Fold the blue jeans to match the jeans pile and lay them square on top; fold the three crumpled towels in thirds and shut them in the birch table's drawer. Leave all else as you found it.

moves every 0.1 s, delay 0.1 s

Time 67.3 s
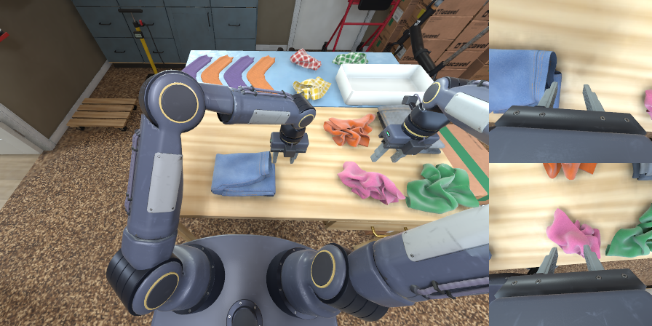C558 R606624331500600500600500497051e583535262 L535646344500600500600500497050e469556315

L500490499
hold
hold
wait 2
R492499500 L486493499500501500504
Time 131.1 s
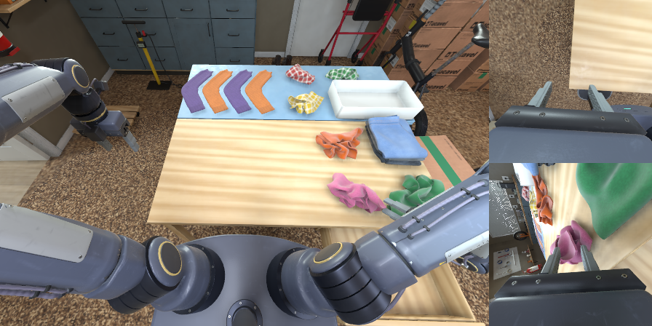C558 R626668311460550576524586456040e616570286 L409617337500600500600500496072e418535263

R496503505
hold
hold
hold
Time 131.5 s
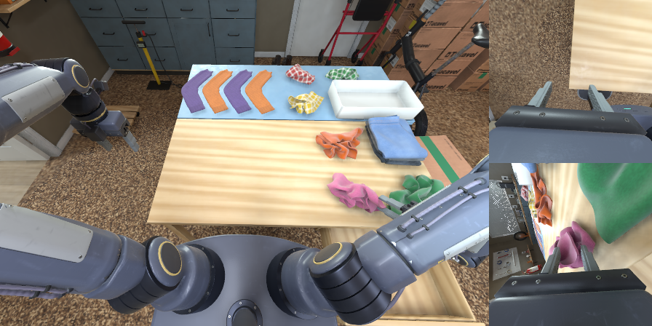C558 R624670315460550577524586456040e616571287 L409617337500600500600500496072e418535263

R500499499500500500460
hold
hold
hold
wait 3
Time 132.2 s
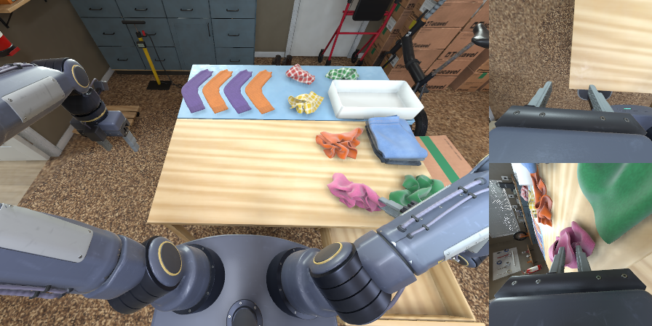C558 R624670315460550576524586456020e616571287 L409617337500600500600500496072e418535263

hold
hold
hold
R499486500
R498473500e486478497
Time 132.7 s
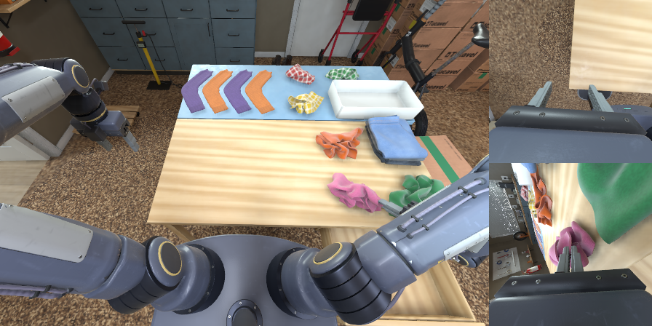C558 R624670315460550576524586456003e616571287 L409617337500600500600500496072e418535263

R496467501499500500500e482473496
R495466502e481472493
R494467503499499500500
R493466503
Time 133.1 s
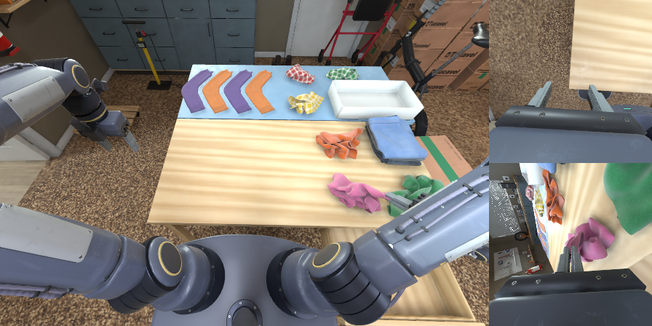C558 R623657316460551576524586455003e609560285 L409617337500600500600500496072e419534263

R492466503
R491466503500500499500
R490466505
R489466505499499500500
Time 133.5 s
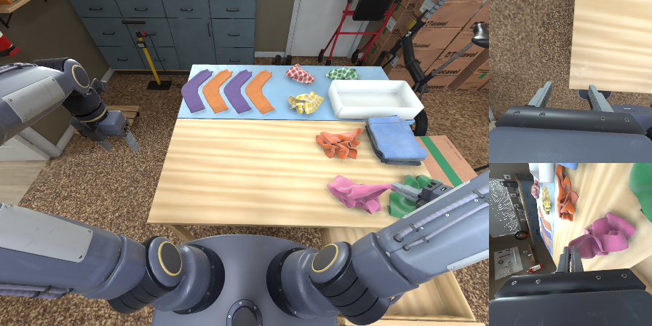C558 R620640318460552575525585454003e598548277 L409617337500600500600500496072e419535263

R487464506499498500500
R484463508500498500500
R481462509501498501500
R478463510501498501500
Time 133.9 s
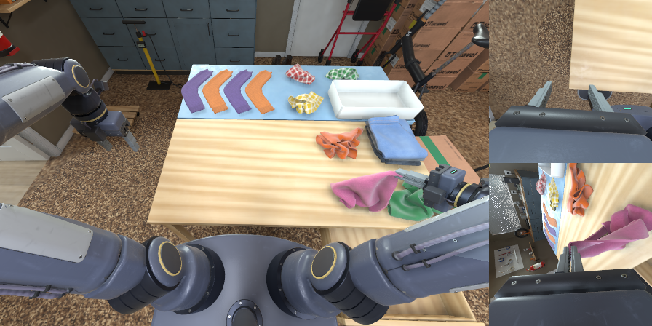C558 R614627321459553574526585453003e587537265 L409617337500600500600500496072e419535263

R476463511500498500500
R474463511500498500500
R473464511501498500500
R472466512501498500500
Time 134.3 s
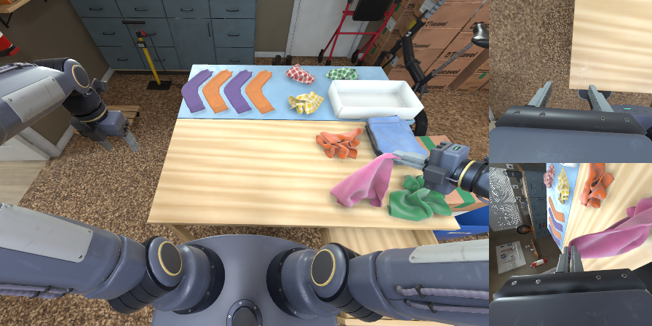C558 R604611326456553573527585454003e579533247 L409617337500600500600500496072e419535263

R471468512500498500500
R471471511500498500500
R470474511
R470476510501498501500
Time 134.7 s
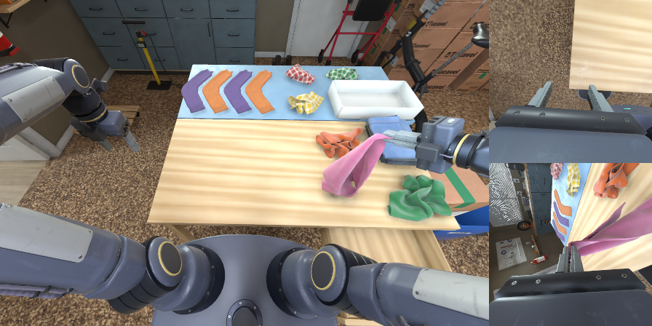C558 R590595333454553571529585455003e575533233 L409617337500600500600500496072e419535263

R469478510501497501500
R469479510500497500500
R468480509500497500500
R466481509501496500500
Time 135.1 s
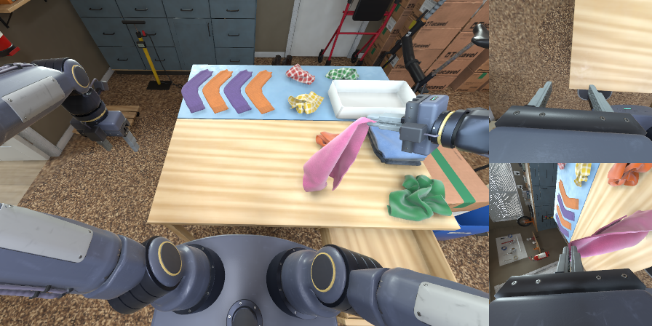C558 R576586337452553570530585456003e574535228 L409617337500600500600500496072e419535263

R466482509501496500500
R466483509500497500500
R464484509500497500500
R464486509500497500500
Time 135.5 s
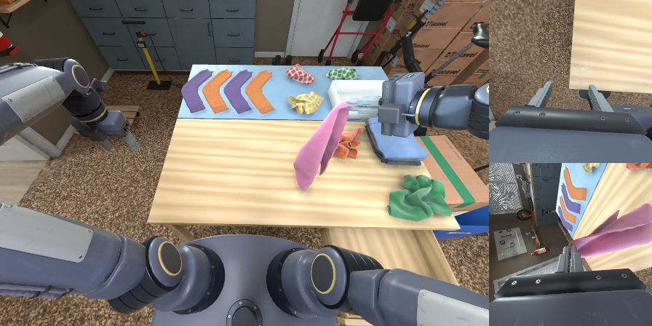C558 R560578342448553567532585458003e574535227 L409617337500600500600500496072e419535263

R465487508501497501500
R465487508501497501500
R466489508500497500500
R466491507
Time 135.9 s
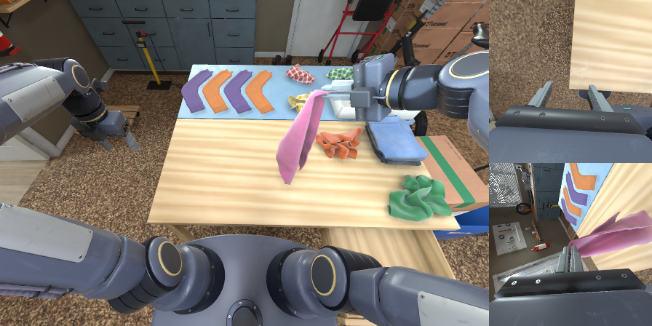C558 R545573346445553565534585460003e576535229 L409617337500600500600500496072e419535263

R466491507501498500500
R466492507501497500500
R468494506500497500500
R471495505500498500500
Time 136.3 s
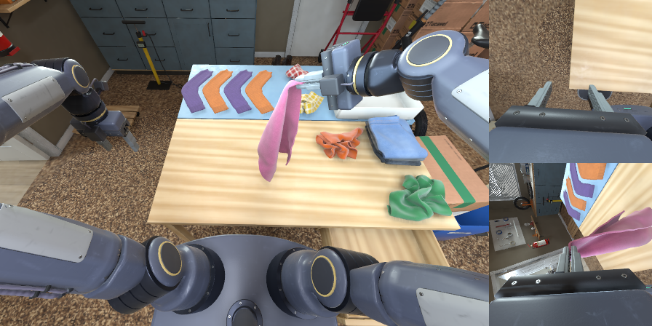C558 R530570350443553563536585461003e578534235 L409617337500600500600500496072e419535263

R482497503
hold
R500499498
hold
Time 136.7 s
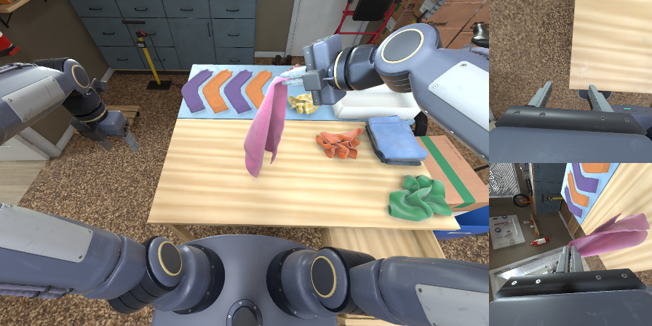C558 R523569351442553562536585461003e579534240 L409617337501600500600499496072e419534263

hold
hold
R501499499
hold
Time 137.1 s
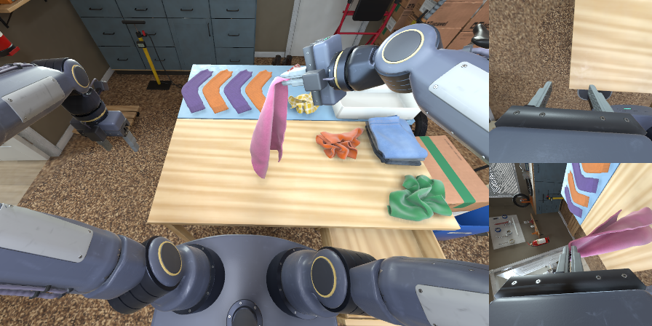C558 R523569351442553562536585461003e579534239 L409617337501600500600499496072e419535263

R501500499
hold
hold
hold
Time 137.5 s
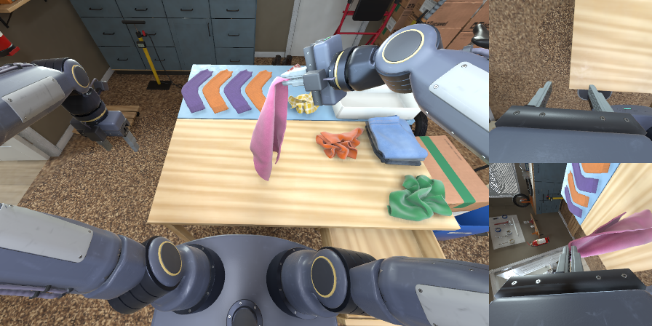C558 R523569351442553562536585461003e579534240 L409617337501600500600499496072e419535263

hold
hold
hold
hold
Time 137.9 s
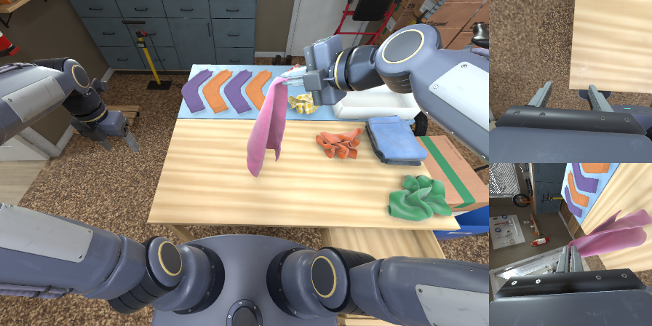C558 R523569351442553562536585461003e579534240 L409617337501600500600499496072e419535263

hold
hold
hold
hold
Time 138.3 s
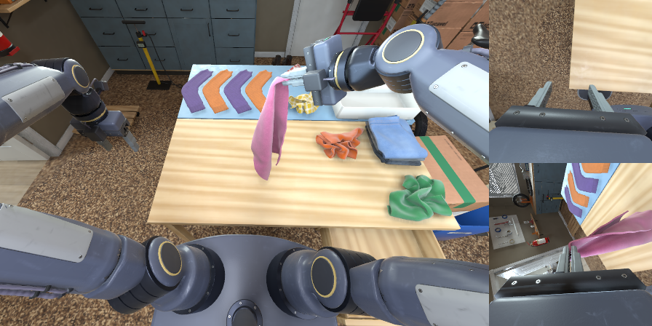C558 R523569351442553562536585461003e579534240 L409617337501600500600499496072e419535263

hold
hold
hold
hold
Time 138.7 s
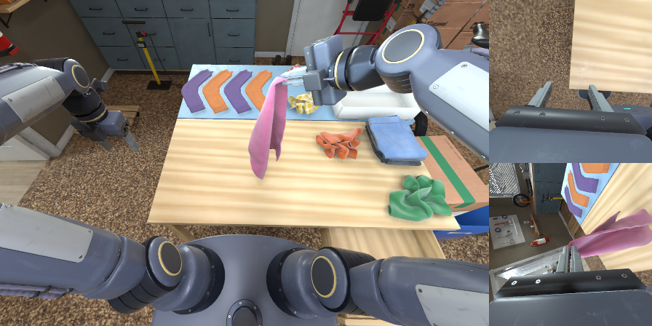C558 R523569351442553562536585461003e579534240 L409617337501600500600499496072e419535263

hold
hold
hold
hold
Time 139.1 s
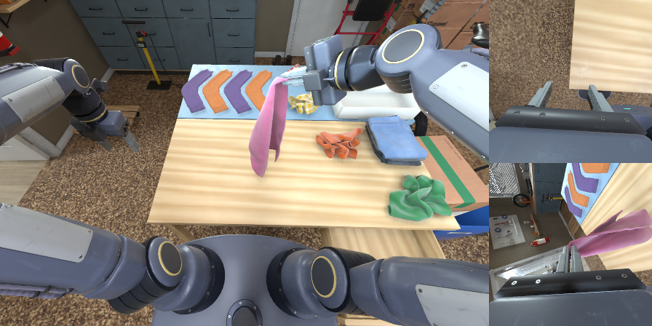C558 R523569351442553562536585461003e579534240 L409617337501600500600499496072e419535263

hold
hold
hold
hold
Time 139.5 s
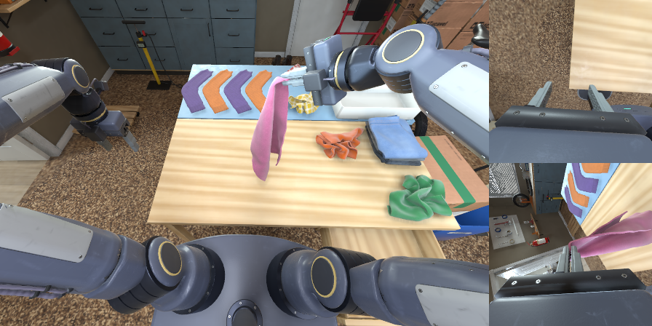C558 R523569351442553562536585461003e579534240 L409617337501600500600499496072e419535263

hold
hold
hold
hold
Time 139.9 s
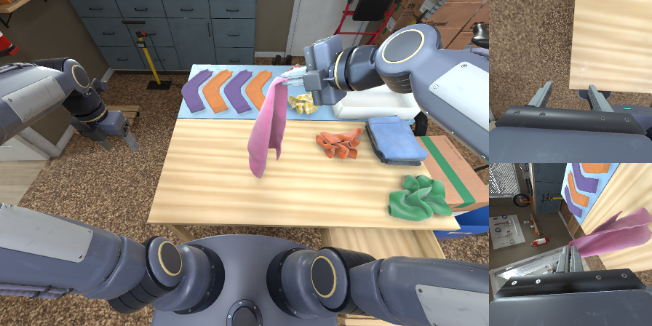C558 R523569351442553562536585461003e579534240 L409617337501600500600499496072e419535263

hold
hold
hold
hold
